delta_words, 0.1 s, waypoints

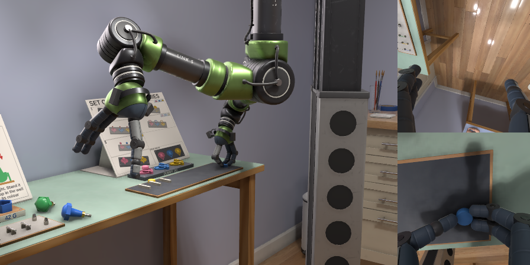R 95 434 1875, 0 100 0, 61 0 79, 16, tips 0 -17 129, 12 16 131, -12 17 131. L -176 207 970, -33 93 -13, 79 20 -58, 126, tips 0 75 145, 12 -74 147, -12 -74 147. Base. Camera 1264, 0 16 99, 100 0 0

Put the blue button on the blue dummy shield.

R left 1 up 13 near 1 tipaway 0 close 14t500503499i500496498m500496498 L right 0 B500500500
